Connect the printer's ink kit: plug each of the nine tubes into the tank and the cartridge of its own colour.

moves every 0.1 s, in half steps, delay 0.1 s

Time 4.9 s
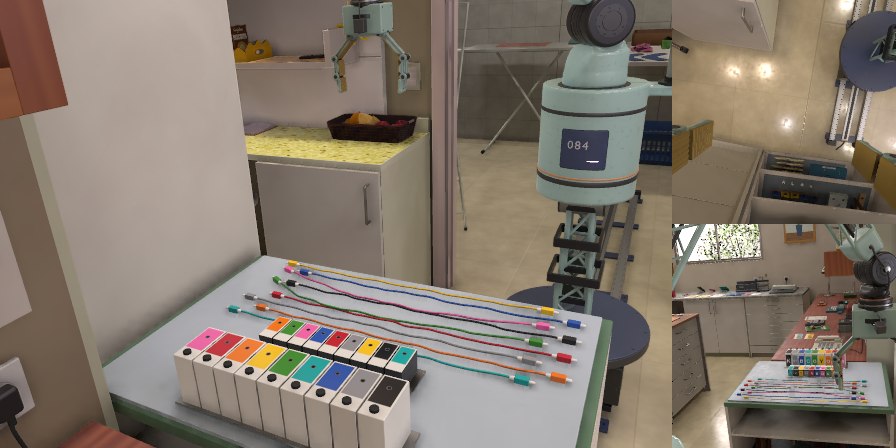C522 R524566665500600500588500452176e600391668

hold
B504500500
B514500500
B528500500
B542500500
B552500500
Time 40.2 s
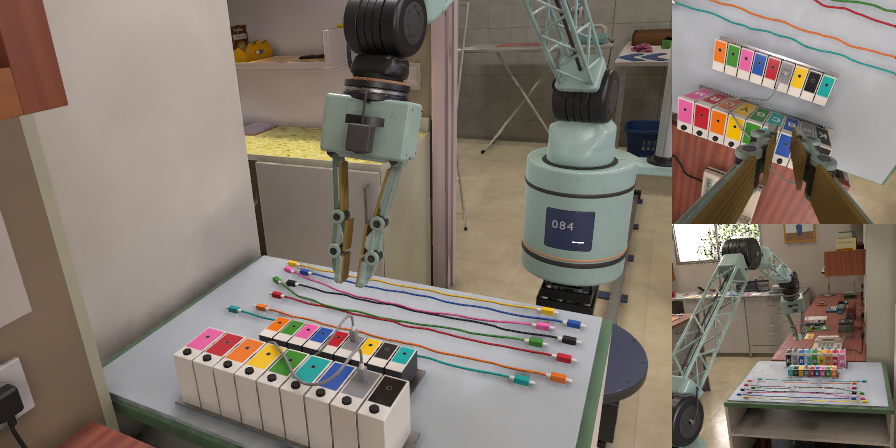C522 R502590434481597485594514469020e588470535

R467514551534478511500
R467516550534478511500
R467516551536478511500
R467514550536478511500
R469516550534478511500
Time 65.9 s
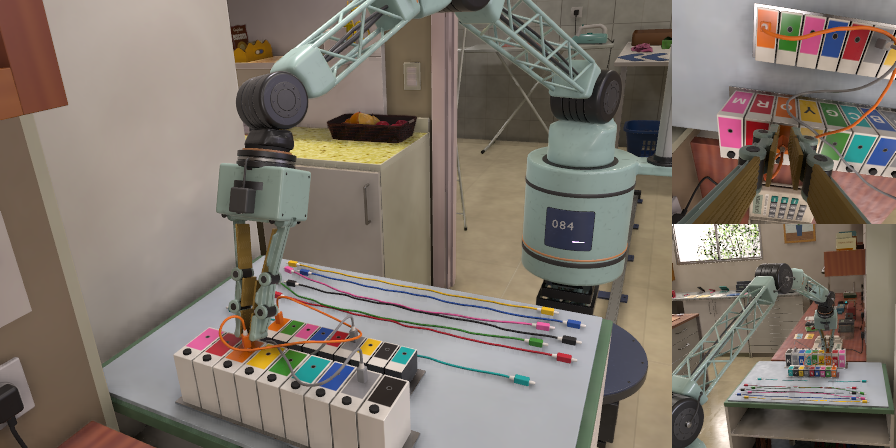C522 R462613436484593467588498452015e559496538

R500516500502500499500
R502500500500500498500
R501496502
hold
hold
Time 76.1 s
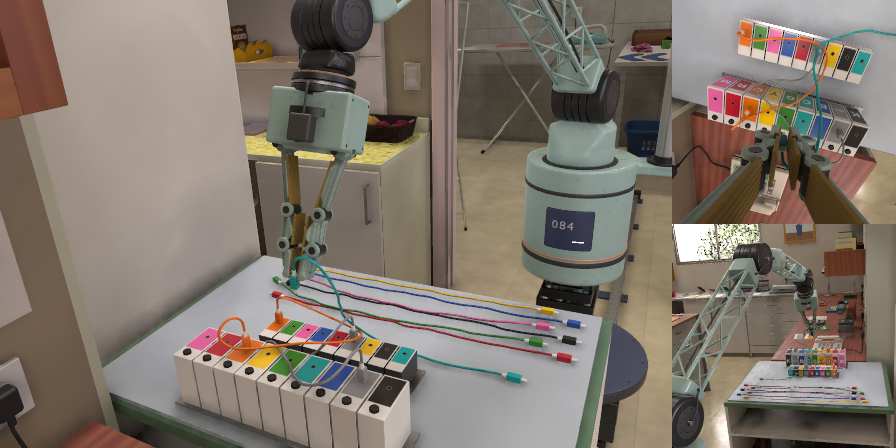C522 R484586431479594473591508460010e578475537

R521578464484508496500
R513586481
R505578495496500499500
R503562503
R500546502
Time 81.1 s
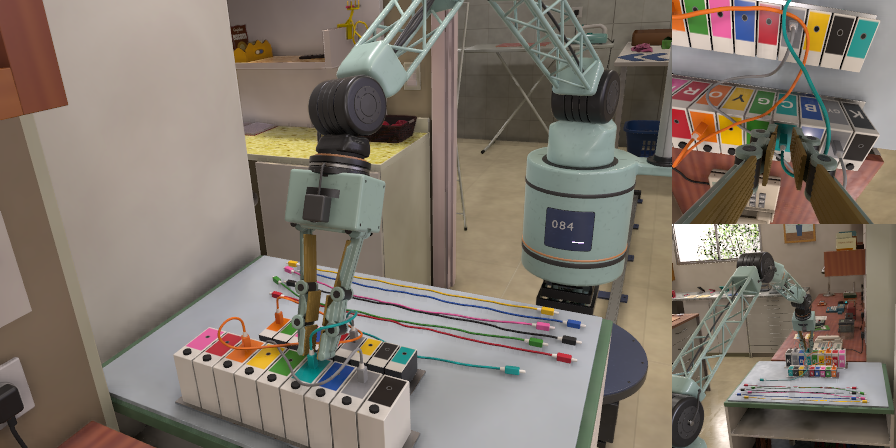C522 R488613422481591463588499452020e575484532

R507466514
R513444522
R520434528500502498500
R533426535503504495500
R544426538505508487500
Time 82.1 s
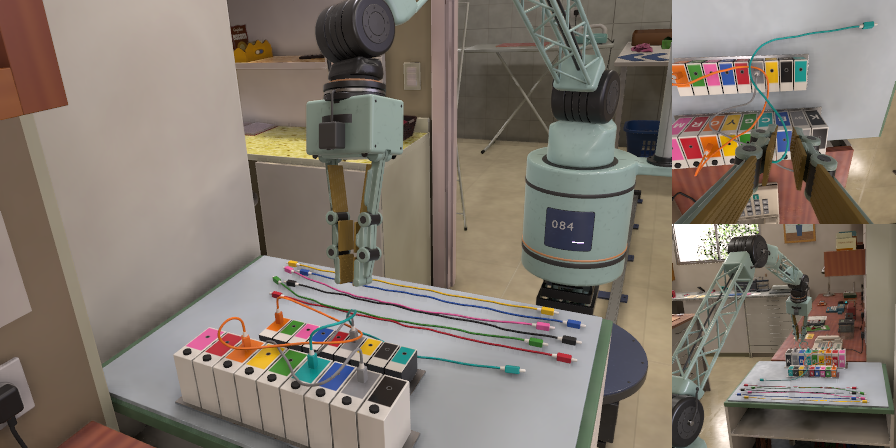C522 R504590434495595470577485438020e583468541

R548510508511522466500
R548512506511522466500
R544514507511522466500
R546516505511522466500
R546516505509522465500
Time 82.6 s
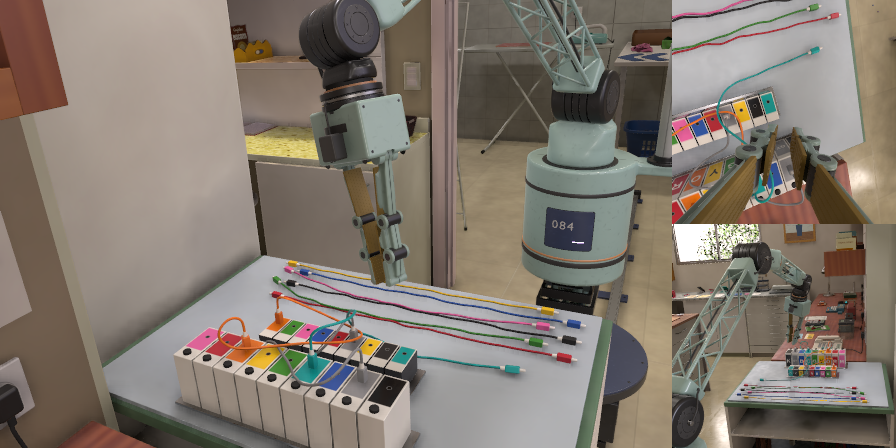C522 R516593435516596478557473422020e579475537

R546516505509520465500
R546518505509520465500
R544518505511522466500
R544520505511522466500
R544524505509522465500
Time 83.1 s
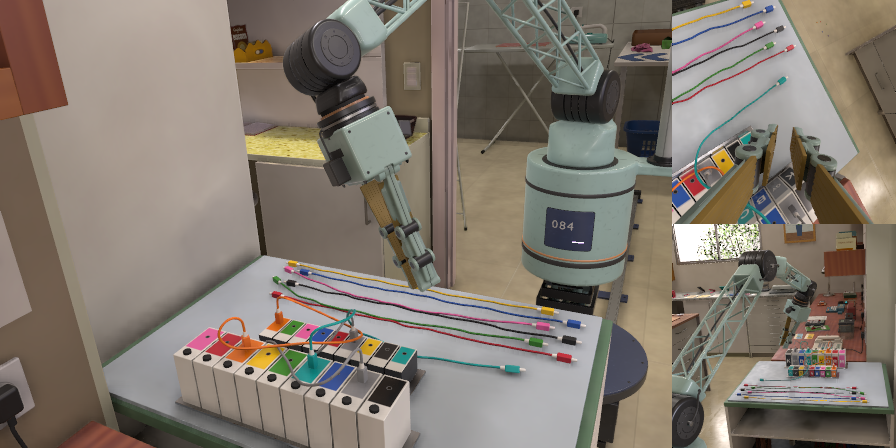C522 R527596437536591480534467412020e573482535

R544524505509522465500
R542526504509522465500
R540528504509522465500
R536528505508522467500
R536532505508522467500
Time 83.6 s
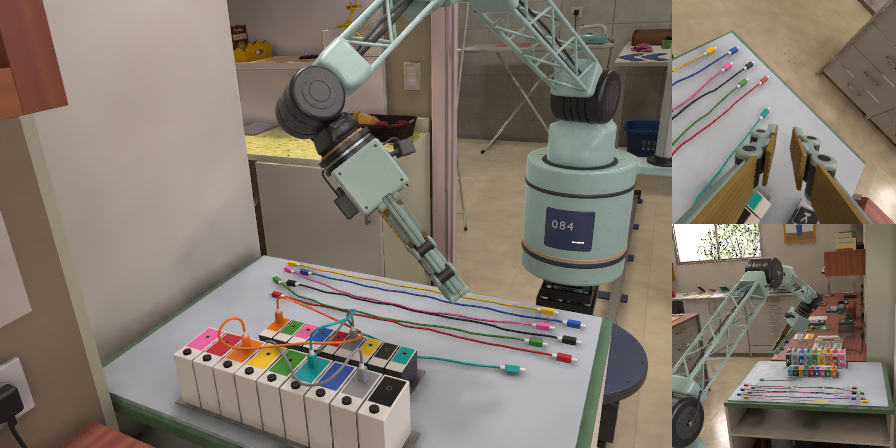C522 R539602438558578477503470405020e568490534

R534536504509522465500
R532534504509522465500
R530536503510522467500
R530538503510522467500
R528540503508522467500
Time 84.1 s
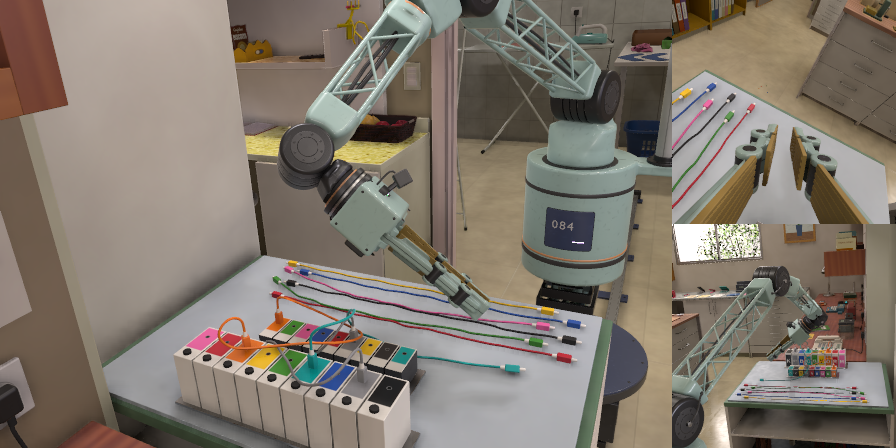C522 R548611439572562470477481405020e561498534

R524542504508520467500
R524540504507520471500
R522544501507518473500
R526548504505514481500
R526554502503508488500
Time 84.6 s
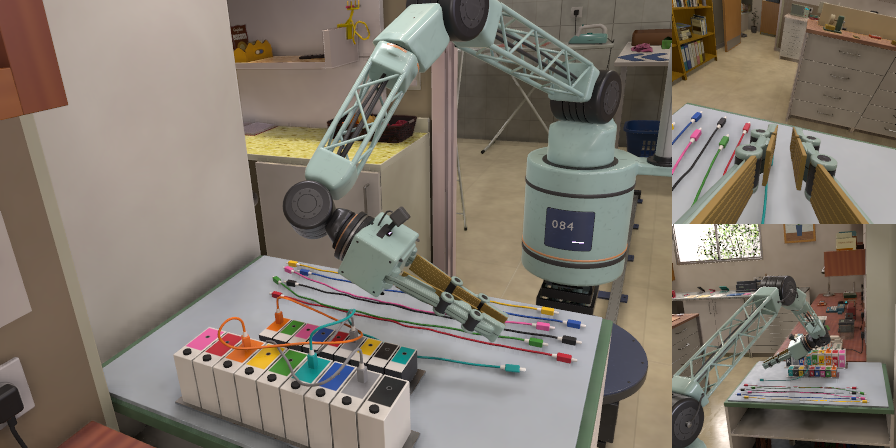C522 R554622439580544460457497410020e555508534

R524544504501504494500
R516534502
R510518502
hold
R500500500
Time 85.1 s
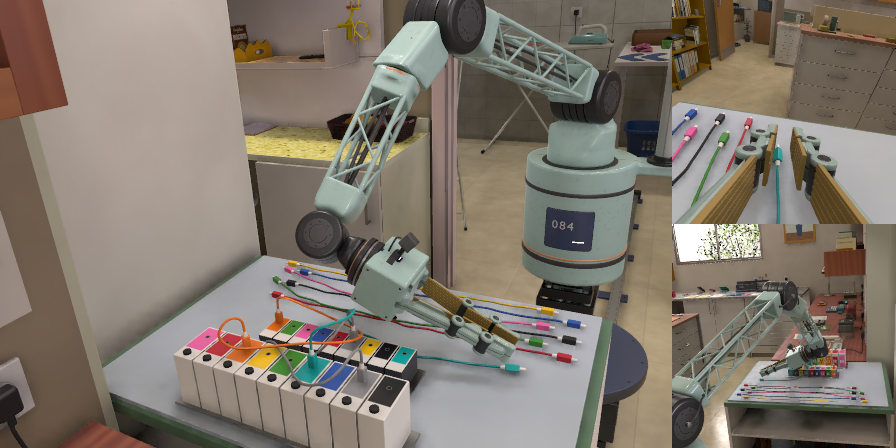C522 R559631440581541458454500411020e553514532

hold
hold
hold
hold
hold
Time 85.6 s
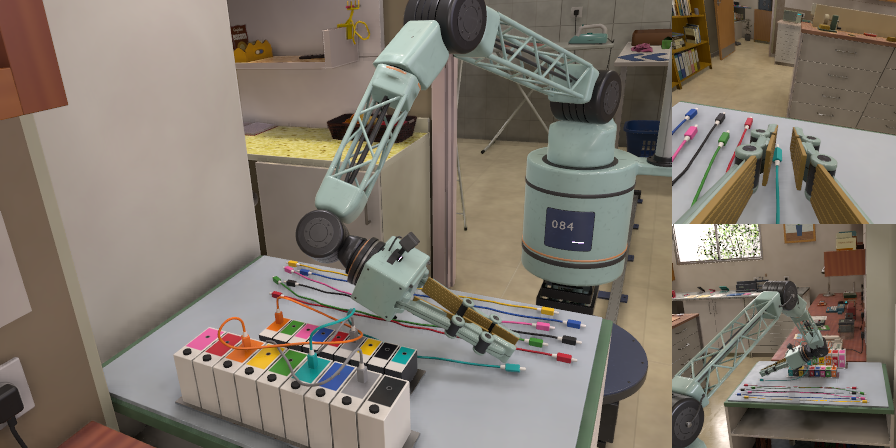C522 R559631440581542459455500411020e553514532

hold
hold
hold
hold
hold
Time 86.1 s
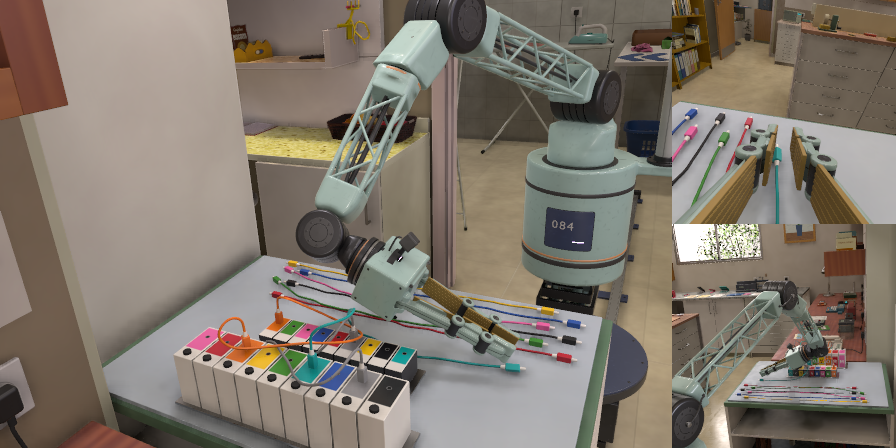C522 R559631440581542459455500411020e553514532

R501512502501494502500
R501522504501488502500
R501528504501486502500
R501526504501488502500
R504522501
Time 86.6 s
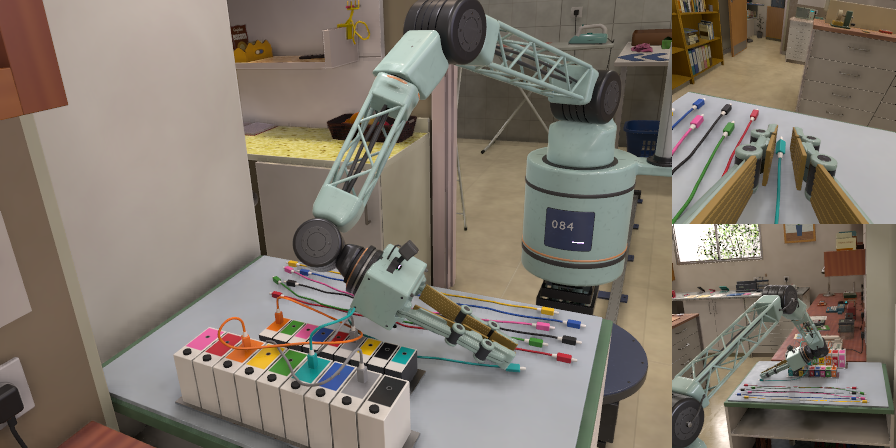C522 R559635441583543464461500408020e553518530

R502518500
R503510505
R504504509
hold
hold
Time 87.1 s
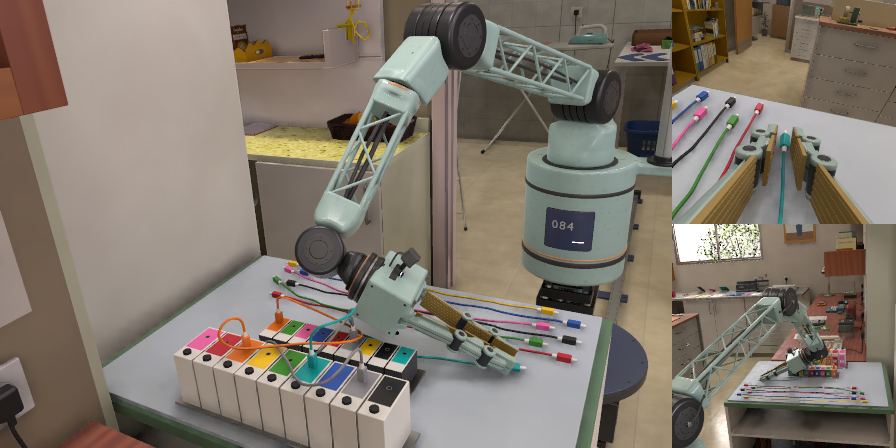C522 R560638442583544467463500407020e553521529

hold
hold
hold
hold
hold
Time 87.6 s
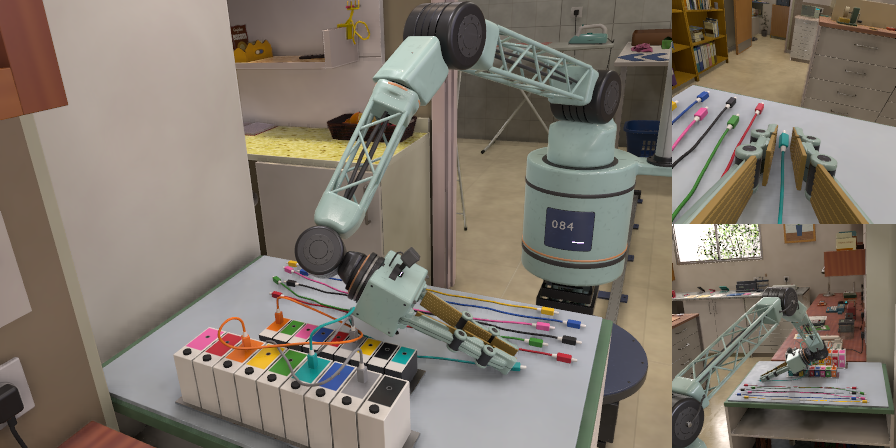C522 R560638442583544467463500407020e553520529

R500500500500500500480
hold
hold
hold
hold
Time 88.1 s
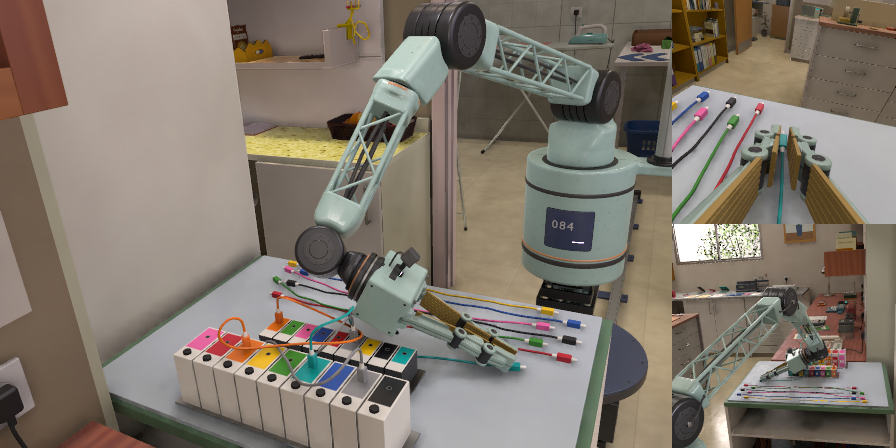C522 R560638442583544467463500407011e553520529

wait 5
R500502500
hold
hold
R500484500
R500466500
R500444500499496506500
R500438500497490514500
R502442500493484521500
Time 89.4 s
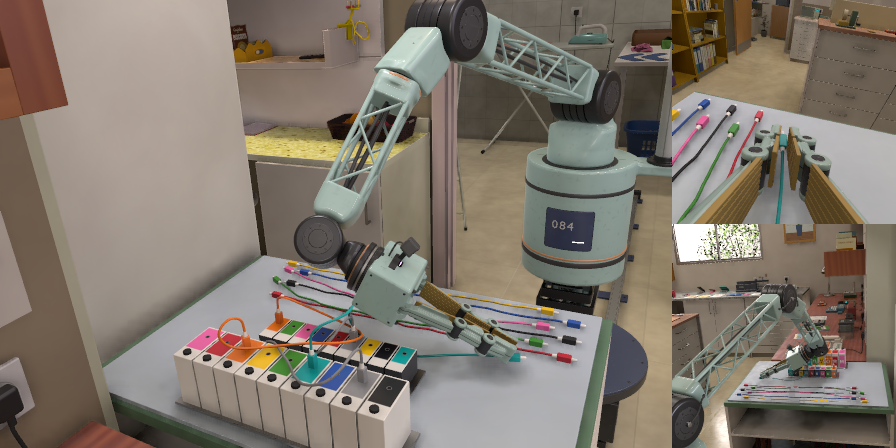C522 R560632442583545467463499407010e554515530

R500454500491482527500
R498460500490480531500
R496462501490480531500
R494462500490480533500
R492462500490480533500
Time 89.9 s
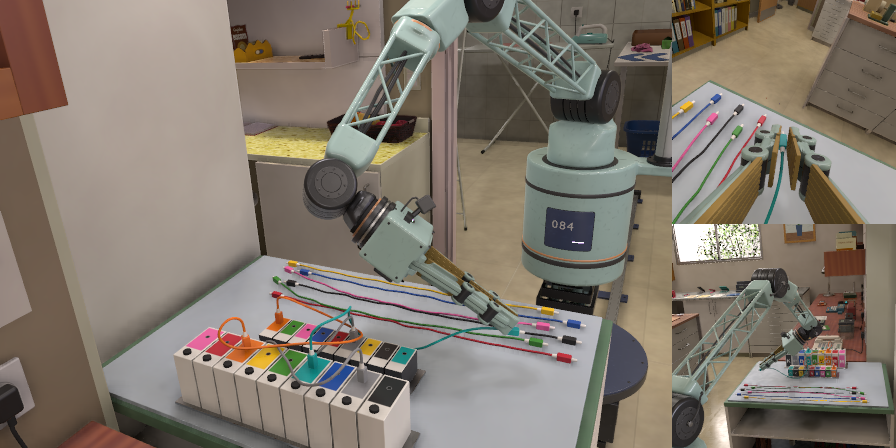C522 R559620442575561474480484403010e563499531

R489462501490480533500
R485464502490480533500
R483466502490480533500
R482466500492480533500
R479468501492480533500
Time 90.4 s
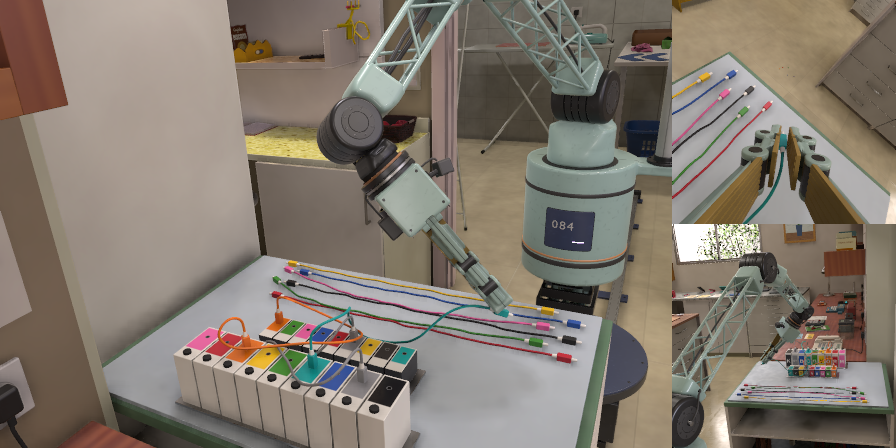C522 R556610443560577479504471404010e574483534

R475470502492480533500
R473472501490480533500
R471474501490480533500
R468476502490480533500
R467478502490482533500
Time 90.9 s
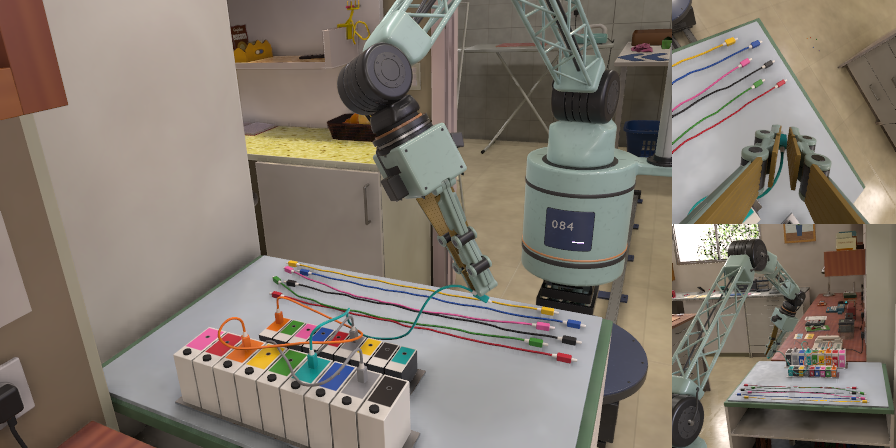C522 R550603443542589481528467410010e584470538

R467480502490482533500
R467480502489482534500
R466482504489480534500
R465482501489480534500
R465484501490482533500
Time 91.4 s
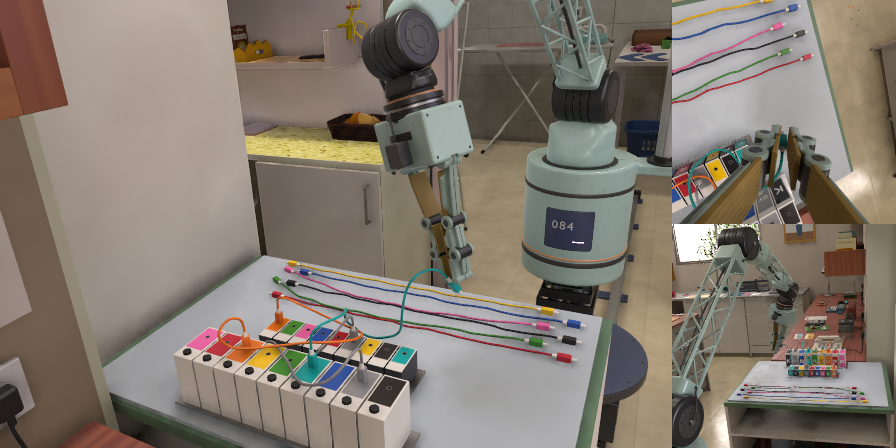C522 R541598443520595476552470420010e592460543

R465488501490482533500
R462492505490482533500
R460498502490482533500
R462506503490482533500
R467516502487482534500
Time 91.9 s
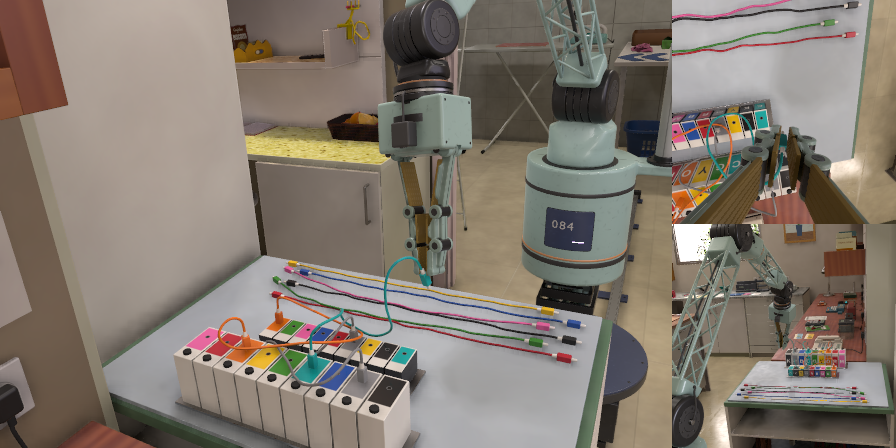C522 R530594444496594468574481436010e597452549

R472528503487482534500
R479540501488482532500
R487562501492486525500
R493578502496492516500
R495582503498496508500
